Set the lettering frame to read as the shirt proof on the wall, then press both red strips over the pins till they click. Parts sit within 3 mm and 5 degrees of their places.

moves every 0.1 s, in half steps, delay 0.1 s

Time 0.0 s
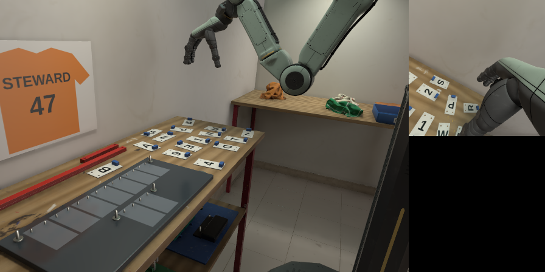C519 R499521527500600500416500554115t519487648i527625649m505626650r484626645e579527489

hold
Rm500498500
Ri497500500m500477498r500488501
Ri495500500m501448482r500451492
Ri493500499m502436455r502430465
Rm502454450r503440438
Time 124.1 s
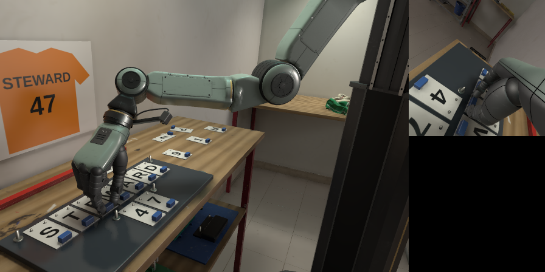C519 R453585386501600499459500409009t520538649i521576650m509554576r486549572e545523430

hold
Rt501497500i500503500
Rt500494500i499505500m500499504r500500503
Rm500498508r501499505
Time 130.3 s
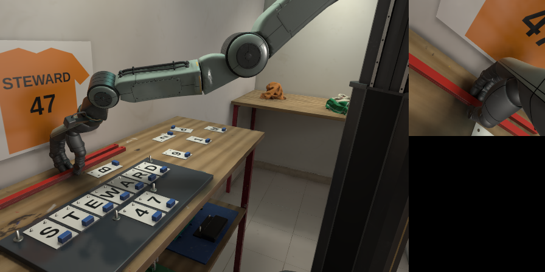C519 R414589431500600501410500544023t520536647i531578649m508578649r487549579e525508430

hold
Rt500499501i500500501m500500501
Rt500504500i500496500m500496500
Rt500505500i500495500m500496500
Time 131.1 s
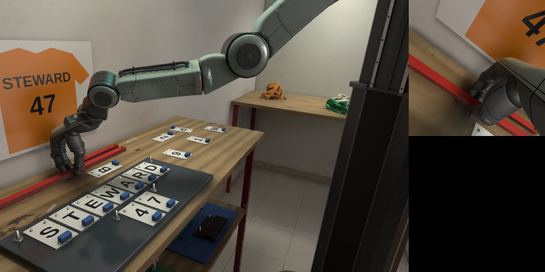C519 R414589431500600501410500544016t520538649i531573650m508574650r487548579e525508430

Ri500498500m500500499
Rt501515495i499492497m500495497r500500498
Rt503529489i498486494m499489494r500500496
Rt504537484i497482492m499484492
Rt504535485r500500496
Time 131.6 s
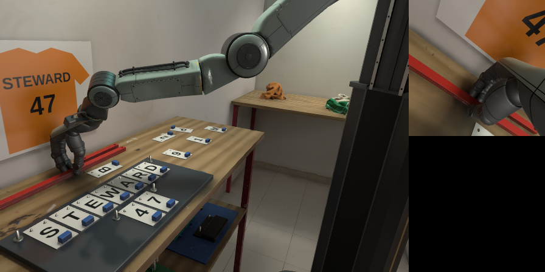C519 R414589431500600501410500544013t519540648i531572650m508572649r487548577e525508430

Rt505534485i497482493r500500497
R500494500r500500497
R500488500m498484493r500501497
R500478500
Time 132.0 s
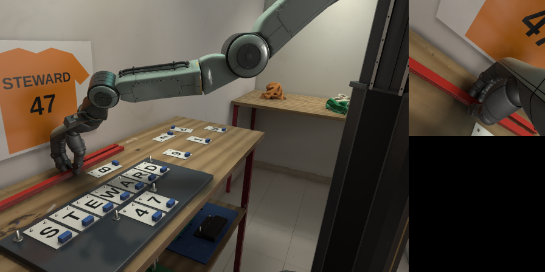C519 R414589431500600501410500544012t519541648i532571650m509572649r487548573e525508430

R502470499i496482493r500501497
R509460492
R520456483r500501497
R537454468
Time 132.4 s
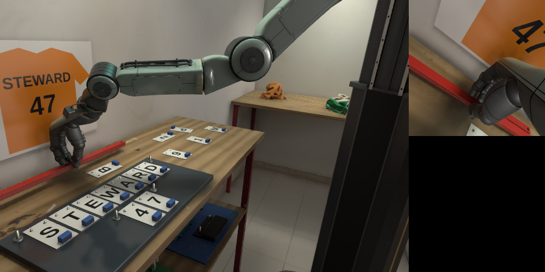C519 R414582430500600501410500544012t519541648i531572650m507572649r487550570e528510430

R549456457
R562468444r500501499
R576486433
R581500428499500498500
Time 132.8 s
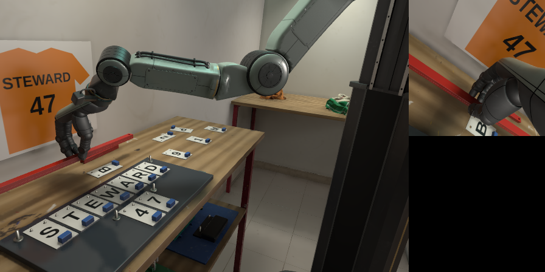C519 R425573421500600501410499544012t519541648i531572650m507572649r487551568e539518427

R573502435
R554506451
R534516468499498498500
R518522484
